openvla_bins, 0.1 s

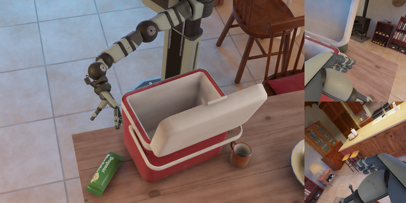R -174 -525 1647, 37 79 -48, -92 36 -13, 81, tips 13 -10 103, 18 89 104, 3 90 105, -11 90 102. L -177 78 1678, -32 94 -8, -94 -30 15, 81, tips 13 10 103, 18 -89 104, 3 -89 105, -11 -90 102. Camera 1727, 4 -62 -78

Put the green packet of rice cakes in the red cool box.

128 128 128 128 128 128 255 128 128 128 128 128 128 128 128 128 128 128 128 128 128 128 128 128 128 255 128 128 128 128 128 128 128 128 128 128 128 128
